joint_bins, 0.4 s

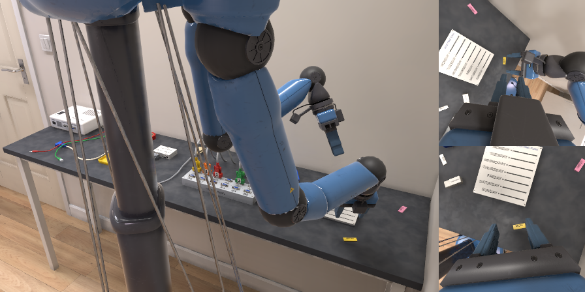R joints -29 14 75 20 -73 126, 478 93 903, 7 42 -91, 98 -18 0, 58. L joints 9 -1 123 30 -107 -10, 452 168 1077, 26 -44 -86, -29 -89 36, 24. Torso joints 830. Base. Camera -15 -760 1610, 11 88 -46, 99 -14 -2

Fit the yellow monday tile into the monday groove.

130 145 65 135 173 107 146 129 127 130 128 128 128 65 128 128 128 128
